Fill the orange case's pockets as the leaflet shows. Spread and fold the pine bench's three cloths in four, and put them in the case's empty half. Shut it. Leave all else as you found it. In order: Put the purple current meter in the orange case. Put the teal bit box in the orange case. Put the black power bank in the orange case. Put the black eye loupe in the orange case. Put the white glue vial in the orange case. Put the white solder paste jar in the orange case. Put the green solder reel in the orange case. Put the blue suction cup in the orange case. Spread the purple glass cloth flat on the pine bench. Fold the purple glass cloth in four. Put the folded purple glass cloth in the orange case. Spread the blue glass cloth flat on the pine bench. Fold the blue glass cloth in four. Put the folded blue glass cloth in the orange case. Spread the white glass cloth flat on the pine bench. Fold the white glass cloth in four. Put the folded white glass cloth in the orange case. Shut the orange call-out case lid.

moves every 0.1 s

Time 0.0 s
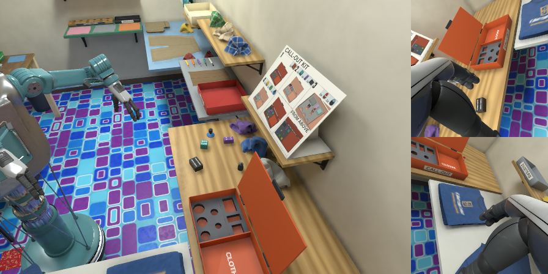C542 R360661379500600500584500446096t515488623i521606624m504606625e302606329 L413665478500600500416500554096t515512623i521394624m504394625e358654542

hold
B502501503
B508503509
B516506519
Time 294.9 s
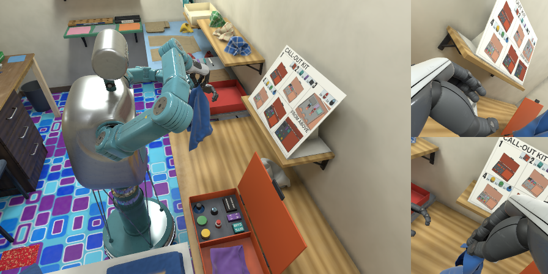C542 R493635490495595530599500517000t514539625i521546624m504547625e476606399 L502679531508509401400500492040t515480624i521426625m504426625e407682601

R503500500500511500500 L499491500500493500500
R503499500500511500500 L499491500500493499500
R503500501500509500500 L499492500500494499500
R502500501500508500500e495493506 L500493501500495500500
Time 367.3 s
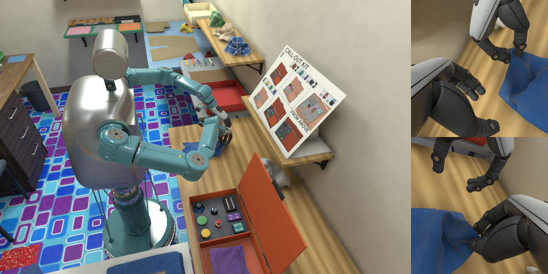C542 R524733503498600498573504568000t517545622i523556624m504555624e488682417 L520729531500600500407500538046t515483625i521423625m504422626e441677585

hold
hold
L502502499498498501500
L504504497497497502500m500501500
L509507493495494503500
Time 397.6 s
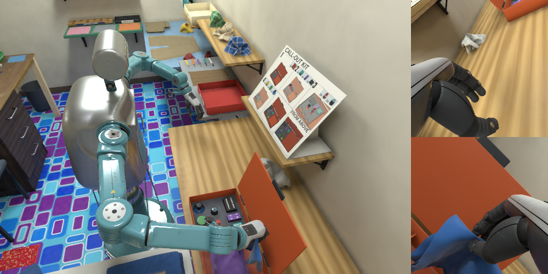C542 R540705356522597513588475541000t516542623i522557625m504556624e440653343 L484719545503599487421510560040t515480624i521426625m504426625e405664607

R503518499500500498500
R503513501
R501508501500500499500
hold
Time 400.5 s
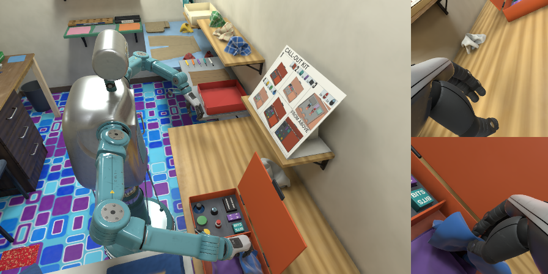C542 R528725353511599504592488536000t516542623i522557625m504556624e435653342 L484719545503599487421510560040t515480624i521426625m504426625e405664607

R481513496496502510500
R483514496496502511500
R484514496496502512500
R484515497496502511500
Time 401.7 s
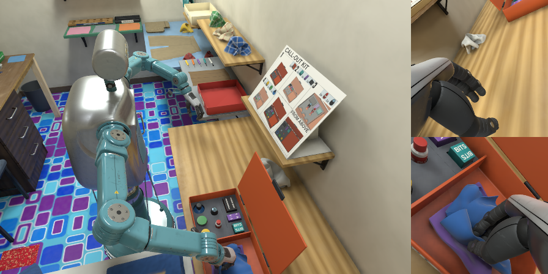C542 R511741349476597492592525530000t516542623i522556625m504556624e438654343 L484719545503599487421510560040t515480624i521426625m504426625e405664607

R498503500
R499501500500500501500
R500501500
hold
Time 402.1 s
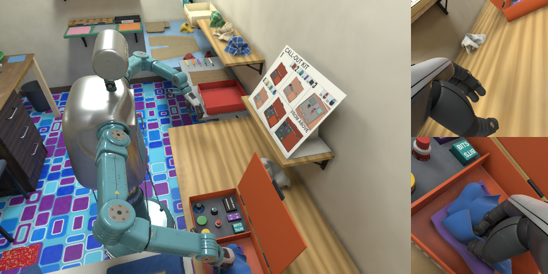C542 R510742349475596492592526530000t516542623i522556625m504556624e438654343 L484719545503599487421510560040t515480624i521426625m504426625e405664607

hold
hold
R499498500500498499500
R498495500501496497500
R497491499502494495500
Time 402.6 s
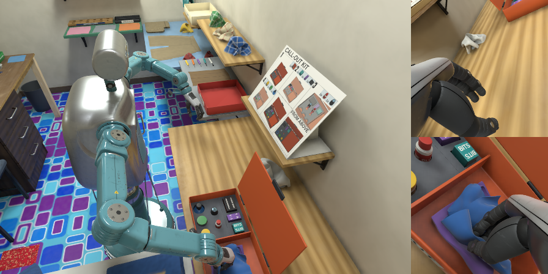C542 R510741349477597492591524532000t516542623i522556625m504556624e437653342 L484719545503599487421510560040t515480624i521426625m504426625e405664607

R496488499503491494500
R494487498503490493500
R493487499503490493500
R493488499503491494500
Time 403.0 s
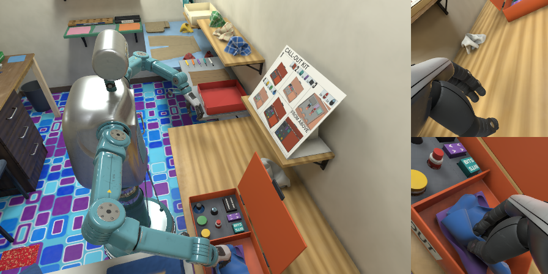C542 R508736349487599493588514545000t516542623i522556625m504556624e432650341 L484719545503599487421510560040t515480624i521426625m504426625e405664607

R494489498504491494500
R494490498504492495500
R494491498503494496500
R495494499502496497500
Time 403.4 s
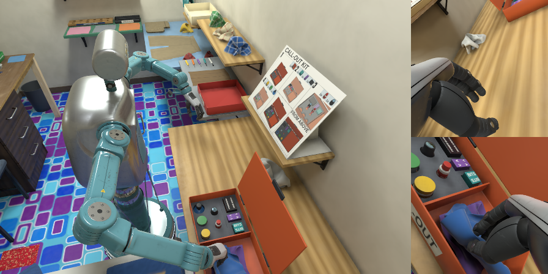C542 R506732348495600497583506555000t516542623i522557625m504556624e427649341 L484719545503599487421510560040t515480624i521426625m504426625e405664607

R498496500501497498500
R499499500
hold
hold
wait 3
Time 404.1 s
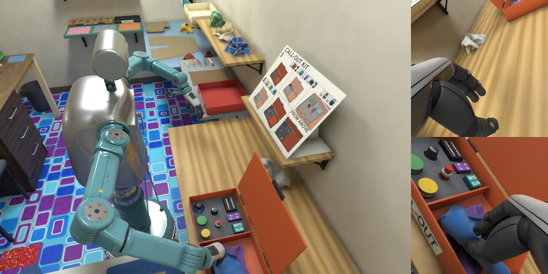C542 R505731348497600498582504557000t516542623i522557625m504556624e426649341 L484719545503599487421510560040t515480624i521426625m504426625e405664607

R502496500501501499500
R505492501
R508486501502502498500
R511481502502504497500
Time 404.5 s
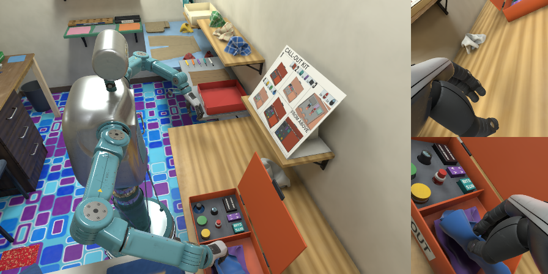C542 R508727348499600500583501555000t516542623i522557625m504556624e426648341 L484719545503599487421510560040t515480624i521426625m504426625e405664607

R514477502502505497500
R515476503502504497500
R517476503503504496500
R517477502503505495500
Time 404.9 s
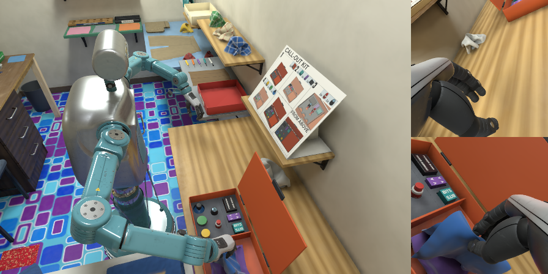C542 R514717349505600503587494549000t516542623i522557625m504556624e425647341 L484719545503599487421510560040t515480624i521426625m504426625e405664607

R518478503503506495500
R519480504503506494500
R521483504503506494500
R524487504503506494500
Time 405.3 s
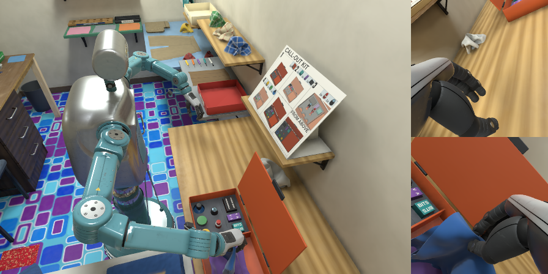C542 R523709351513599507590485541000t516542623i522557625m504556624e427648341 L484719545503599487421510560040t515480624i521426625m504426625e405664607

R526492505502506494500
R527497505502506494500
R527499505502506494500
R527500505502506493500
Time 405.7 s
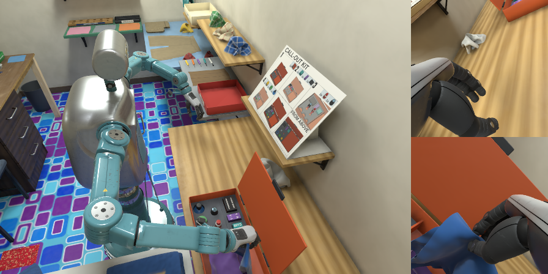C542 R535708353522597508592477533000t516543623i522557625m504556625e433650341 L484719545503599487421510560040t515480624i521426625m504426625e405664607

R525502505502506493500
R522505504502505494500
R517508503502503494500
R513510503502502494500m501492496
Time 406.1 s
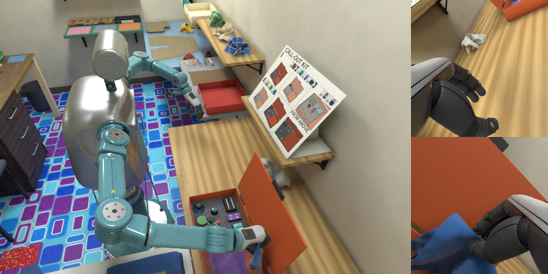C542 R543710355531595510591468527000t516543623i522557625m504556625e438653343 L484719545503599487421510560040t515480624i521426625m504426625e405664607

R509510502501501495500
R507510502501501496500
R505507501
R503505501500501498500
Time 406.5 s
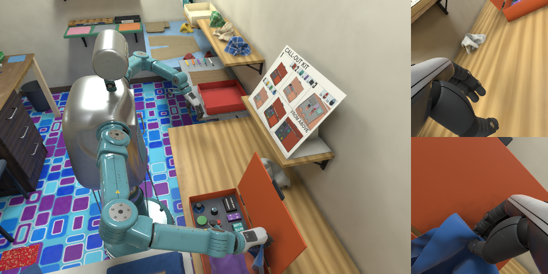C542 R546713355535593510590463525000t516543623i522557625m505556625e441654343 L484719545503599487421510560040t515480624i521426625m504426625e405664607

hold
hold
hold
hold
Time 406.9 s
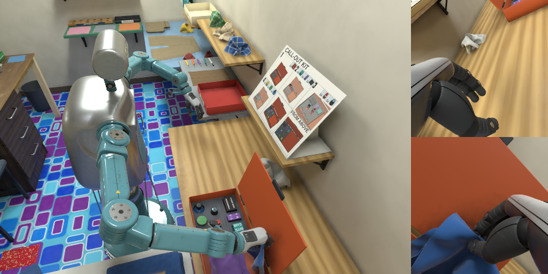C542 R547714355536593510589462525000t516543623i522557625m505556625e441655343 L484719545503599487421510560040t515480624i521426625m504426625e405664607

hold
hold
hold
hold
hold
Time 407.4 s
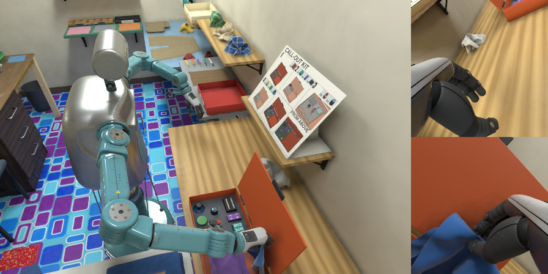C542 R547714355536593510589462525000t516543623i522557625m505556625e441654343 L484719545503599487421510560040t515480624i521426625m504426625e405664607

R500502500
R499504500500499500500
R499508500
R499511500500499500500
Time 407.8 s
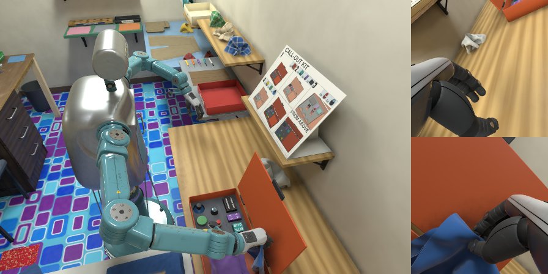C542 R546715355536593510589462525000t516543623i522557625m505556625e441655344 L484719545503599487421510560040t515480624i521426625m504426625e405664607

R497513500500498501500
R494513500500497501500
R489511499500497501500
R485509497500497502500
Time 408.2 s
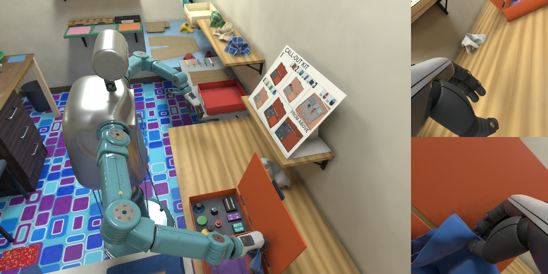C542 R544720355535593511589463528000t516543623i522557625m505556625e441655344 L484719545503599487421510560040t515480624i521426625m504426625e405664607

R484507496499497502500
R484508497499497502500
R483510498499496503500
R483511497499495504500
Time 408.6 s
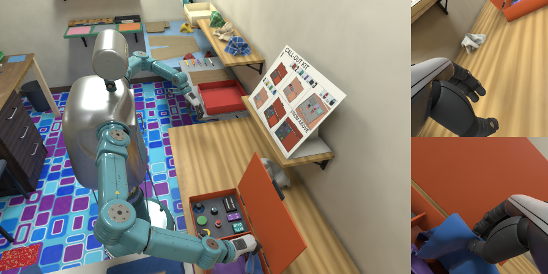C542 R537724354531594512588467533000t516543623i522557625m505556625e438654343 L484719545503599487421510560040t515480624i521426625m504426625e405664607

R483511497499494504500
R484512497499494503500
R485512497499494503500
R485512497499495503500
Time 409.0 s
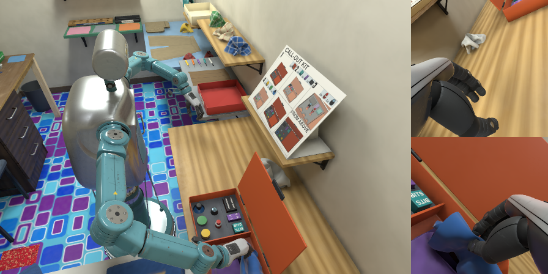C542 R530729353526596513587472541000t516543623i522557625m505556625e437655342 L484719545503599487421510560040t515480624i521426625m504426625e405664607

R485513496499495503500
R486512497498495503500
R487512497498496503500
R486513497498496503500
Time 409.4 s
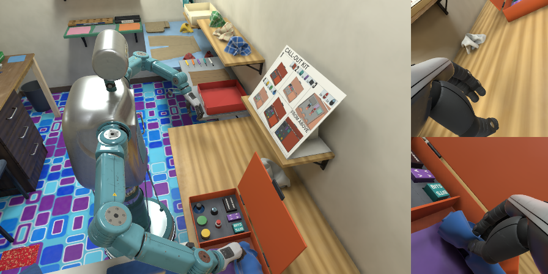C542 R524734352521597512585476547000t516543623i522557625m505556625e435656342 L484719545503599487421510560040t515480624i521426625m504426625e405664607

R487512497499496503500
R488511498499496502500
R489510498499496502500
R490510498499496502500
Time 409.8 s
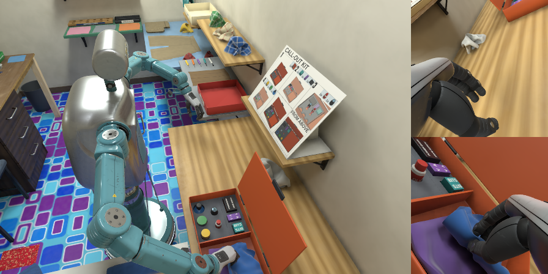C542 R518739351517598511583480552000t516543623i522557625m505556625e434657342 L484719545503599487421510560040t515480624i521426625m504426625e405664607

R491509498499497502500
R493507498499497501500
R494505498499498501500
R497503499
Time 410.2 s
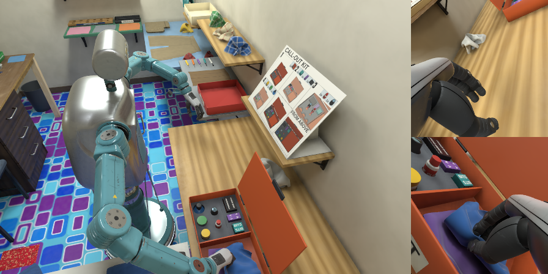C542 R515742350515598510581482556000t516543623i522557625m505556625e434658342 L484719545503599487421510560040t515480624i521426625m504426625e405664607

hold
hold
R500500500
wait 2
R499501500497501504500
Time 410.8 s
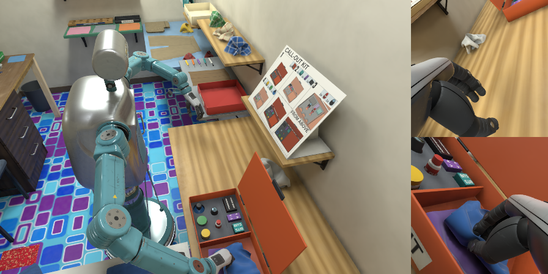C542 R515742350514598510581482556000t516543623i522557625m505556625e434658342 L484719545503599487421510560040t515480624i521426625m504426625e405664607

R498501501494502508500
R497500501493502510500t501516494i498487495m500495498
R497499500493502510500t500503499i498496498m499500499
R497499500493502511500t499489501i499506500m499507500
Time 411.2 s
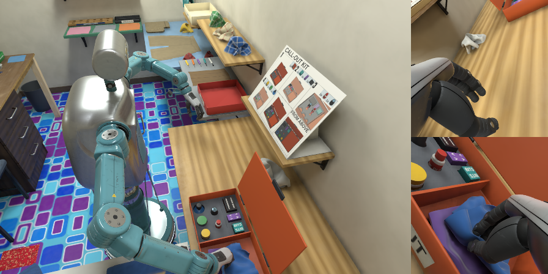C542 R513742350502600501584498555000t516542623i521557625m505557625e434657342 L484719545503599487421510560040t515480624i521426625m504426625e405664607

R496498500492502512500t499492501i500502500m499503500
R496497500493503512500t499486501i500508500m500507501
R496497499493503511500t500494501i500504500m500503501
R496496499494503509500t500494500i500505500m500505500
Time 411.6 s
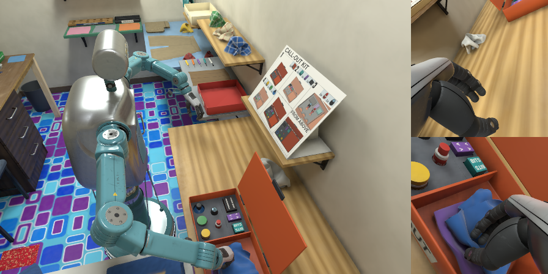C542 R511741349485599492584517551018t515530624i521563625m504563625e437656342 L484719545503599487421510560040t515480624i521426625m504426625e405664607

R496494499496502507500t500498500
R497491499497502505500t500498500i500503500m500503500
R497489499498502503500t500497500i500503500m500503500
R498487499499503501500t500498500
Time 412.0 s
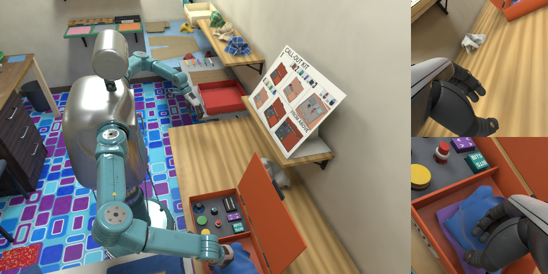C542 R509738349477597487584526547024t515527624i521567625m504567625e436655342 L484719545503599487421510560040t515480624i521426625m504426625e405664607

R500485499500503500500t500498500i500502500
R504480501501503500500
R508474502501503499500t500498500i500501500m500501500
R511471502501504499500
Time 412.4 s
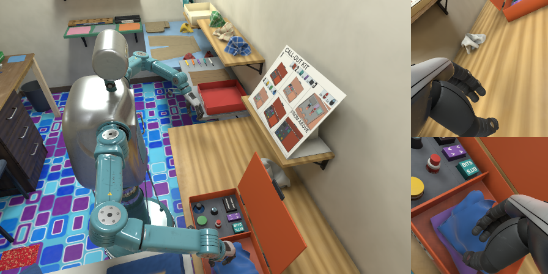C542 R511729349477597489586525544028t515525624i521569625m504568625e434655342 L484719545503599487421510560040t515480624i521426625m504426625e405664607

R514470501500504499500i500501500m500502500
R518471502500503499500
R521473503501502498500t501499500i500501500
R520476503501502498500
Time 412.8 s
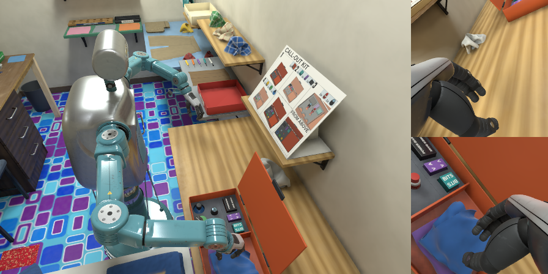C542 R518717350479597491589523540030t515524624i521570625m504570625e437654342 L484719545503599487421510560040t515480624i521426625m504426625e405664607

R518479503
R513485502500501499500
R508491501
hold
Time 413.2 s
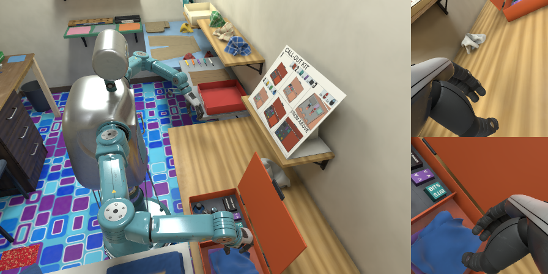C542 R523711351480598492590521538031t515524624i521570625m504570625e441653344 L484719545503599487421510560040t515480624i521426625m504426625e405664607

R501499500
hold
hold
R500499506501501499500
R498498514501501498500t500499500
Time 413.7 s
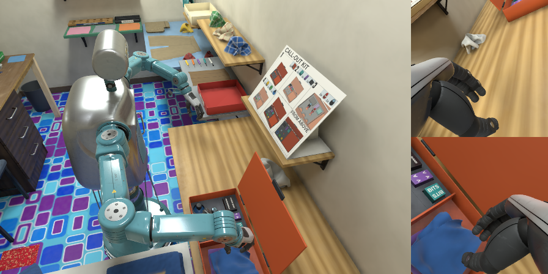C542 R524710351481598492590521538031t515524624i521570625m504570625e441653344 L484719545503599487421510560040t515480624i521426625m504426625e405664607

R496496526501502497500
R495495536501503496500
R495494543502503496500
R494494545502503495500i500501500m500501500
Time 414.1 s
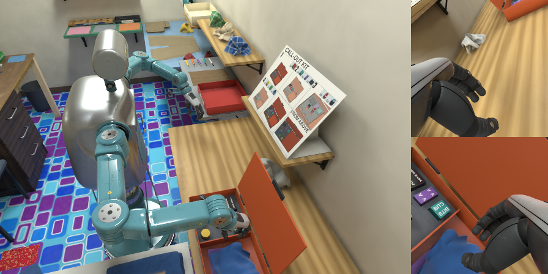C542 R522708365486599494592515535032t515523624i521570625m504570625e438653343 L484719545503599487421510560040t515480624i521426625m504426625e405664607

R494494546502503495500
R494494546502503495500
R495494546503503495500
R495495546503503495500
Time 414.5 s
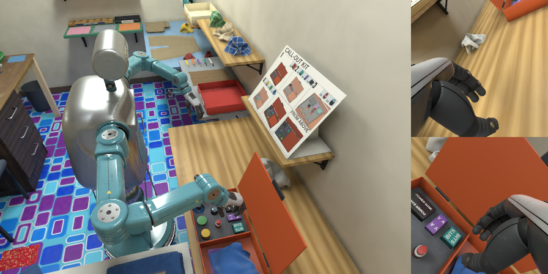C542 R520706384493600497595507531033t515523624i521571625m504571625e438653343 L484719545503599487421510560040t515480624i521426625m504426625e405664607

R495497546502504495500
R496498546502505495500
R497500546502506495500
R498502546502506495500e529498511
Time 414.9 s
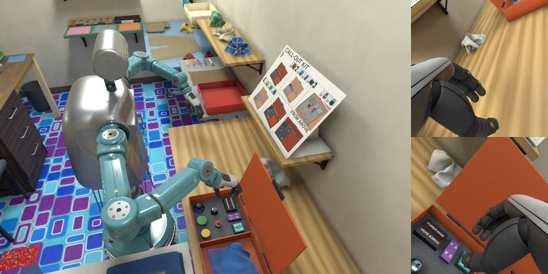C542 R519705404500600500597500525033t515523624i521571625m504571625e445653345 L484719545503599487421510560040t515480624i521426625m504426625e405664607

R499504547501506495500e535496515
R500504547501506495500
R500505546501506495500
R501505546502507495500
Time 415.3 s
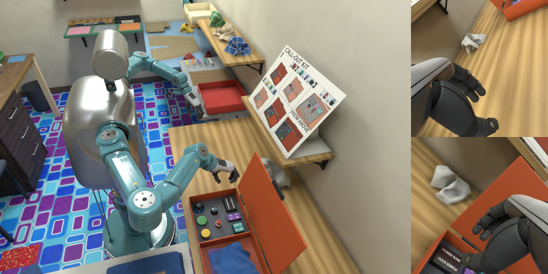C542 R519707423508600501598492516033t515523624i521571625m504571625e460652352 L484719545503599487421510560040t515480624i521426625m504426625e405664607

R504508545502507495500
R509512543501507495500
R515517540500508495500e539507541
R520520536500509496500e535509545
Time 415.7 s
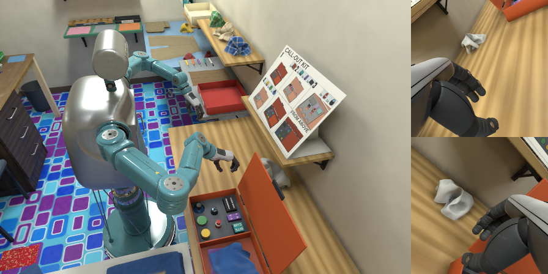C542 R523712441515599501599485505033t515523624i521571625m504571625e477655368 L484719545503599487421510560040t515480624i521426625m504426625e405664607

R525522531500509497500e528512542
R528524527500508497500e522515539
R527523522500507497500e516515534
R523520518500506497500e512512530
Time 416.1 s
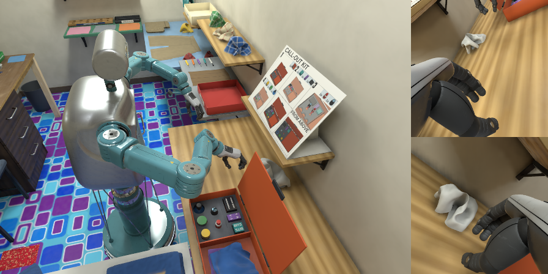C542 R534721453519598499598481494033t515523624i521571625m504571625e487660385 L484719545503599487421510560040t515480624i521426625m504426625e405664607

R516514513501504497500e507509521
R510509508500503498500
R505504503
hold
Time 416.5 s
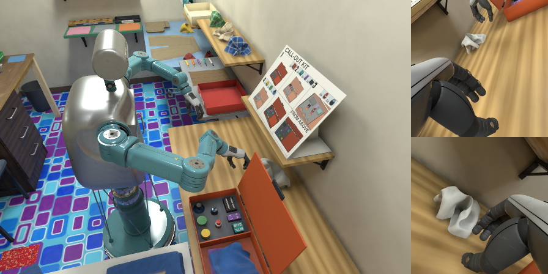C542 R539725457521598498597479489033t515523624i521571625m504571625e490663391 L484719545503599487421510560040t515480624i521426625m504426625e405664607

R500500500
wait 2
R504502500500499500500
R509505499500498500500
R516509498500496500500
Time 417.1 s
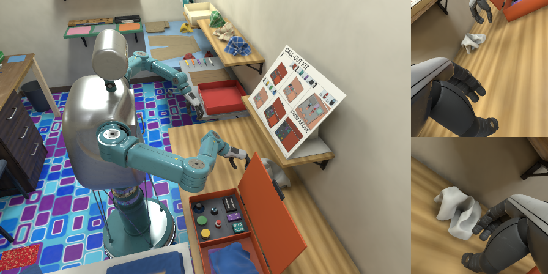C542 R542727456521598498597479491033t515523624i521571625m504571625e490663391 L484719545503599487421510560040t515480624i521426625m504426625e405664607

R522513498500494500500
R526515498501493500500
R527516498501493500500
R526517498500493500500
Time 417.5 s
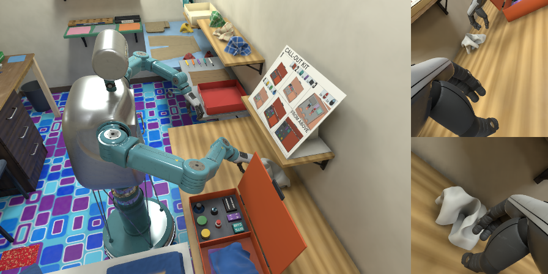C542 R552733456521598500598479500033t515523624i521571625m504571625e489666392 L484719545503599487421510560040t515480624i521426625m504426625e405664607

R524517499500494500500
R517517499500496500500e502505508
R510515499
R506513500
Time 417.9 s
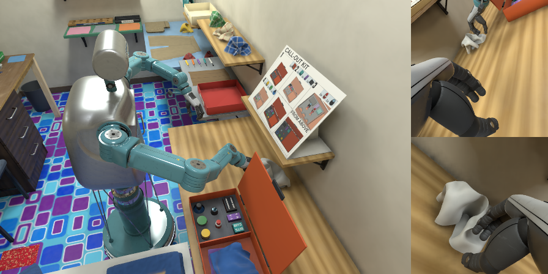C542 R559740455520598501598480505033t515523624i521571625m504571625e490668395 L484719545503599487421510560040t515480624i521426625m504426625e405665607

R505513500
R504513499
R503512499
R502508500
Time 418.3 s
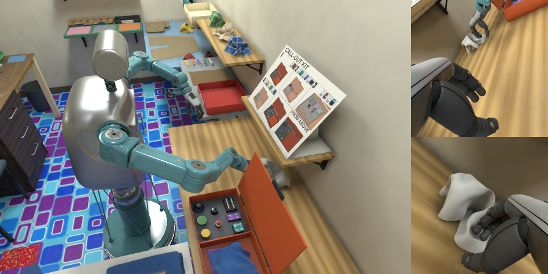C542 R560745455520598501598480505033t515523624i521571625m504571625e490672397 L484719545503599487421510560040t515480624i521426625m504426625e405665607

R501505500
hold
hold
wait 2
R501501500
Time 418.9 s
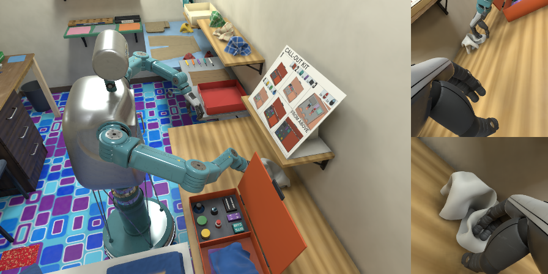C542 R560746455521598501598479505033t515523624i521571625m504571625e490673398 L484719545503599487421510560040t515480624i521426625m504426625e405665607

R501502500
R500503500
R500502500t500501500
R500503500t500506499i500496499m500498499
Rt501512498i500492499m500496499
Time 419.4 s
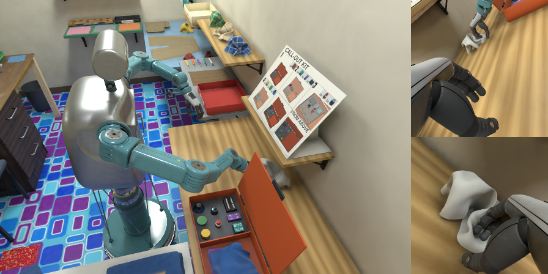C542 R561746455520598501598479505031t515524624i521570625m504571625e490673398 L483719545503599487421510560040t515480624i521426625m504426625e405665607

Rt501516496i499490498m501495499
R501501500t501512497m500496499
Rt499491502i500505501m500501501
R500500500t499489503i501506502
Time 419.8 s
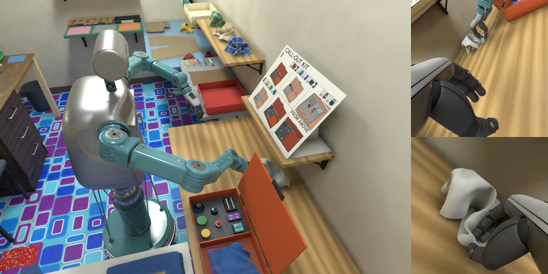C542 R561747455520598501598480505013t516536621i520562624m504566624e490673398 L484719545503599487421510560040t515480624i521426625m504426625e405665607

R500502500t500495502i501502501m500501501
R500503500t501505499i500495499m500498499
Rt501507499i499493499
Rt501511497i499492498m500496499
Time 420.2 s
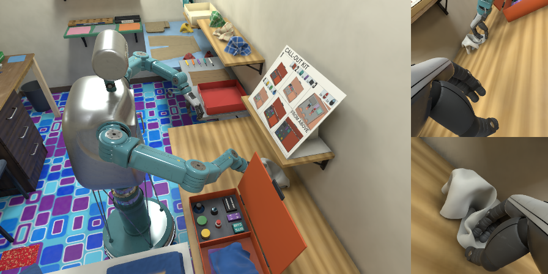C542 R561747455520598501598480505015t516534622i521562624m504566624e489674398 L483719545503599487421510560040t515480624i521426625m504426625e405665607

Rt501511497i500493498m500495499
hold
R500501500t500504499
Rt500500501i500499501m500499501
